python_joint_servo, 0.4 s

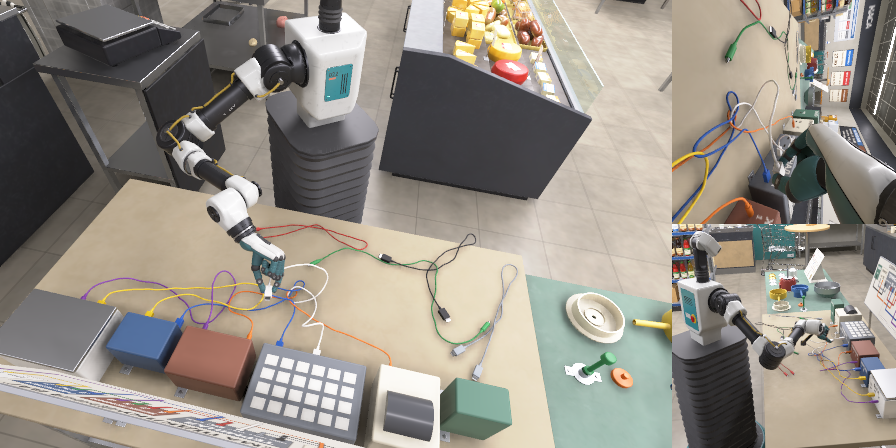R joints -6 62 117 57 -39 -55, 501 -399 119, 64 -31 -70, 44 90 0, 4, tips 15 33 124, 15 60 126, 7 45 63, -10 43 56, -22 41 51. Torso joints 328. Base. Camera 972 -515 910, -56 35 -75, 46 89 7
arm.servo_j([-0.106, 1.075, 2.040, 0.988, -0.679, -0.954])
arm.gripper.move(0.004)
arm.move_thumb(0.015, 0.033, 0.124)
arm.move_index(0.015, 0.060, 0.126)
arm.move_middle(0.007, 0.045, 0.063)
arm.move_ring(-0.010, 0.043, 0.056)
arm.move_little(-0.022, 0.041, 0.051)
torso.move(0.328)
base.move(0.000, 0.000, 0.000)

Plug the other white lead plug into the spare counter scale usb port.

arm.servo_j([-0.108, 1.077, 2.043, 0.985, -0.678, -0.948])
arm.gripper.move(0.000)
arm.move_thumb(0.016, 0.047, 0.120)
arm.move_index(0.018, 0.046, 0.121)
arm.move_middle(0.007, 0.045, 0.064)
arm.move_little(-0.021, 0.041, 0.051)
base.move(-0.049, -0.056, -0.062)
